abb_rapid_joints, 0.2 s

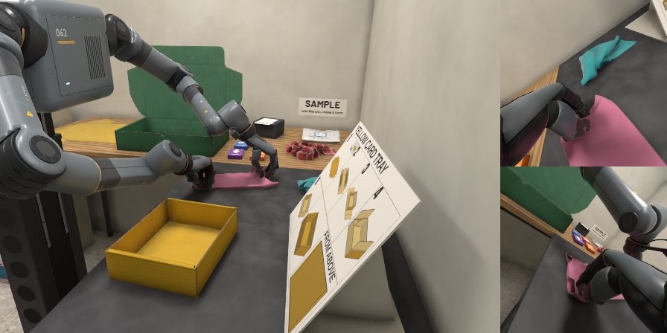R joints 34 37 -86 106 -3 -18 47, 381 125 17, 12 35 -93, 32 87 37, 0, tips 17 44 122, 24 53 125, 6 49 124, -13 48 121. L joints 29 56 -61 106 17 -63 81, 566 216 25, -3 -1 -100, -97 -23 3, 0, tips 18 -41 121, 24 -57 124, 6 -59 124, -13 -55 121. Torso joints 704. Base. Camera 681 -813 444, -14 92 -35, 99 16 1
T_ROB_R: MoveAbsJ [34.2,37.5,-85.8,106.1,-3.1,-18.1,46.6], vmax, fine, tool0;
T_ROB_R: g_MoveTo 0.0;
T_ROB_R: Set_thumb [16.5,44.3,122.0];
T_ROB_R: Set_index [24.0,52.5,124.7];
T_ROB_R: Set_middle [5.6,48.8,124.2];
T_ROB_R: Set_ring [-12.6,48.0,120.9];
T_ROB_L: MoveAbsJ [29.3,56.0,-60.9,105.7,17.5,-63.0,81.2], vmax, fine, tool0;
T_ROB_L: g_MoveTo 0.3;
T_ROB_L: Set_thumb [17.5,-41.4,121.2];
T_ROB_L: Set_index [24.5,-57.5,123.6];
T_ROB_L: Set_middle [5.6,-58.9,123.6];
T_ROB_L: Set_ring [-13.3,-55.1,121.2];
Set_torso [703.6];
Set_base [0.0,0.0,0.0];

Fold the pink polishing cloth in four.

T_ROB_R: MoveAbsJ [34.2,37.3,-85.8,105.8,-3.1,-18.0,46.6], vmax, fine, tool0;
T_ROB_R: Set_thumb [19.0,58.4,116.0];
T_ROB_R: Set_index [23.0,42.5,120.4];
T_ROB_R: Set_middle [5.6,43.9,121.5];
T_ROB_R: Set_ring [-13.0,47.9,120.9];
T_ROB_L: MoveAbsJ [29.3,56.7,-60.3,107.4,17.7,-64.1,81.2], vmax, fine, tool0;
T_ROB_L: g_MoveTo 0.0;
T_ROB_L: Set_thumb [18.5,-49.3,118.2];
T_ROB_L: Set_index [23.5,-51.5,121.6];
T_ROB_L: Set_middle [5.6,-56.0,122.5];
T_ROB_L: Set_ring [-13.4,-55.2,121.1];
